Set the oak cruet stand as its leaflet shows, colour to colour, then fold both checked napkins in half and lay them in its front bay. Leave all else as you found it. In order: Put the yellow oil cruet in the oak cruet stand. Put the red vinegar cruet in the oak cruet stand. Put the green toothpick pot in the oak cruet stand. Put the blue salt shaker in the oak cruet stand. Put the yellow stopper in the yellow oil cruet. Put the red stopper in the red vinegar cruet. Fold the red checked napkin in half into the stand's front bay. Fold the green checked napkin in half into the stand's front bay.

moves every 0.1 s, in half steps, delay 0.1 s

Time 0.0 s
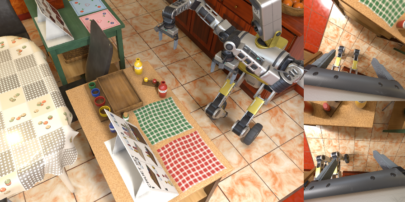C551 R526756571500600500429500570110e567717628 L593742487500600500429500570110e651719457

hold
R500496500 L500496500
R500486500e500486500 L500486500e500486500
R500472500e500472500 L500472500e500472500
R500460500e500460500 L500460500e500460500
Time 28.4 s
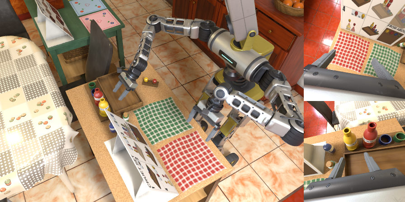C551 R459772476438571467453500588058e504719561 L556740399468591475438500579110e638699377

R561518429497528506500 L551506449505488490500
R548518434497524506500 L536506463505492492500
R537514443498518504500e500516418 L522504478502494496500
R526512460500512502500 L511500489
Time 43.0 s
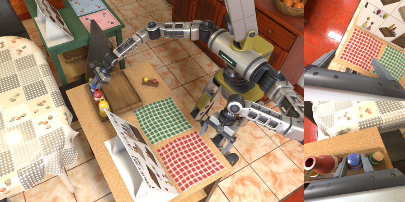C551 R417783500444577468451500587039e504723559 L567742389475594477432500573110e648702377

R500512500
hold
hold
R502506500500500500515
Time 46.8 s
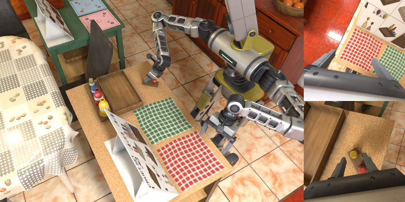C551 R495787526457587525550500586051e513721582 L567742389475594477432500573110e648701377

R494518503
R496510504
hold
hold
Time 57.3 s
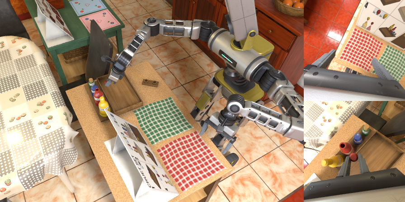C551 R437758488450587505510500599024e501711547 L567742389475594477432500573110e648702377

R444490471500482502500
R467504483498488502500
R485512493
R494510495
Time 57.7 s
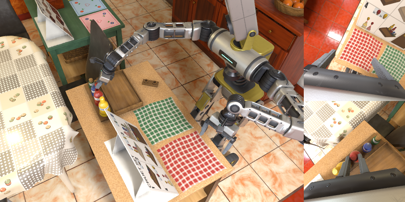C551 R429758484450587500501500600024e501711541 L567742389475594477432500573110e648702377

hold
hold
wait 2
R500508500
R498518498
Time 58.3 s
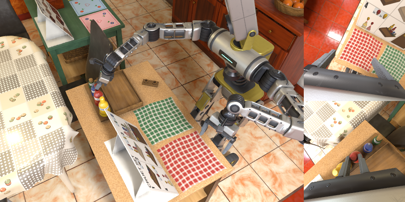C551 R429758484450586500501500600024e501712540 L567742389475594477432500573110e648702377

R498524498
R500524498
R502524500
R500530500
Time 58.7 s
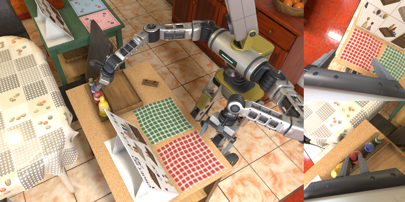C551 R429762483449586500501500600024e501714540 L567741389475594477432500573110e648702377

R498510500
hold
hold
hold
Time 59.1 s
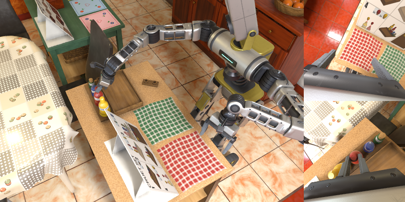C551 R428764484449586500501500600024e501714540 L567742389475594477432500573110e648702377

R502504498500500498514 L500506498502494498460
R502502498500500498513 L498514496505488494460
R510482499 L499522494507482493464
R524458498500502498519 L499526492509478491500
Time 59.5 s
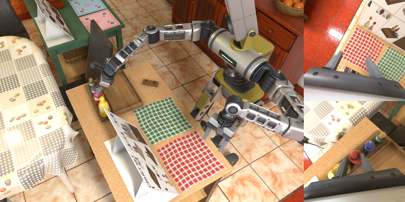C551 R430764483450587501501500600037e501714540 L567744388480595478426500567070e646702377

R553452489500508496500e499470512 L501530490511474491500e488502497
R581460475499516490500 L499534490513472491500
R598476467499524486500 L499536492515470491500
R604490462498526484500 L499536492515470491500
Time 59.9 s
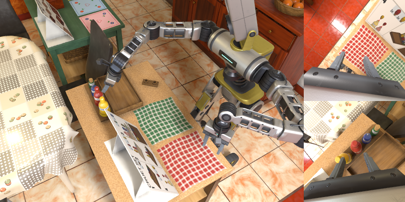C551 R445755479455589505512500599056e501709541 L567751386491598484414500550057e642703376

R607500456498528482500 L497536492517470492500
R605504456498528482500 L497534492517470494500
R605506452496528484500e504498456 L497534490517470494500
R603510449496528484500 L497534492516470496500
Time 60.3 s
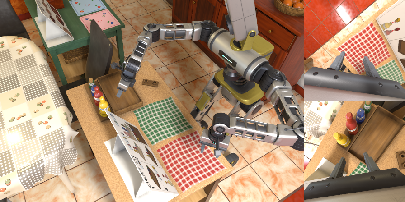C551 R467756469468594510532500595056e502709533 L566759384499600495404500530057e638705376

R601514447494528483500 L495536493516470498500
R599520447494528483500 L495534491516472498500
R598522445493526485500 L495534491518472498500
R596524443491526485500 L495534491518470500500
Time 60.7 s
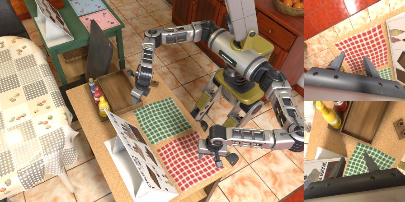C551 R489759457481598511551500586056e504713523 L565767382501600509400500508057e637708376

R594530440491528485500e517518451 L493534491516470501500
R590532438491528487500 L493532491516470501500e500512500
R586536438489526489500 L493532491518470502500
R584540438489524489500 L493532491518470504500
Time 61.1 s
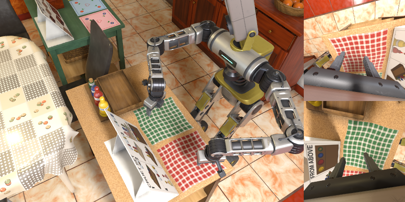C551 R508766444492599507567500574056e508717512 L564774380497598521401500485057e637711376

R580544435489524489500 L493534493516470503500
R579546433489526489500 L491532491516472505500
R577550433487524491500 L493530491516474505500
R572550434487524493500 L493526491514476505500
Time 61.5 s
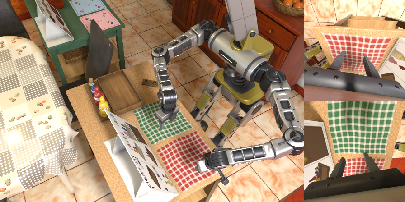C551 R525776430501600499580500560056e515725502 L562781379488594532406500465057e638715376

R564546440489520493500 L495520493510480505500
R555540449491518493500 L494516495506486505500
R538530463492512495500 L496512498506490503500
R524518476494508497500 L498508498504492502500
